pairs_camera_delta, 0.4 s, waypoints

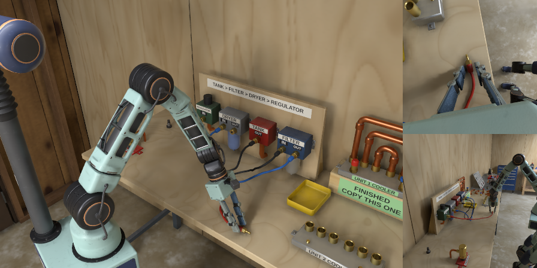R 127 307 1329, 38 89 25, -60 44 -67, 31. Base. Camera 992, -4 -85 -52

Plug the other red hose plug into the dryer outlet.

position x=+3 y=+6 z=+1 rotation rx=+0.2 ry=+0.0 rz=-0.1 | base forward=+0 left=+0 turn_left=+0.0
